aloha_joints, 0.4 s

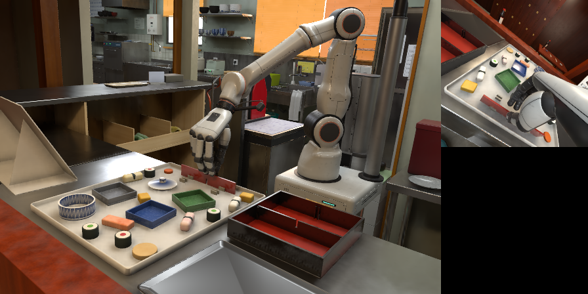R joints 45 -11 138 38 42 -93, 421 -204 999, 0 1 -100, 100 1 0, 13, tips 21 50 176, 34 84 178, 9 84 178, -14 57 94, -30 55 84. Torso joints 531. Base. Camera 1295 524 1407, -75 -60 -28, -64 77 5
[0.789, -0.187, 2.407, 0.661, 0.726, -1.619, 0.09, 0.021, 0.050, 0.176, 0.034, 0.084, 0.178, 0.009, 0.084, 0.178, -0.014, 0.057, 0.094, -0.030, 0.055, 0.084, 0.531, 0.000, 0.000, 0.000]

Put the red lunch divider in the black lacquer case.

[0.784, -0.146, 2.439, 0.764, 0.668, -1.703, 0.09, 0.021, 0.050, 0.176, 0.034, 0.084, 0.178, 0.009, 0.084, 0.178, -0.014, 0.057, 0.094, -0.030, 0.055, 0.084, 0.531, 0.000, 0.000, 0.000]
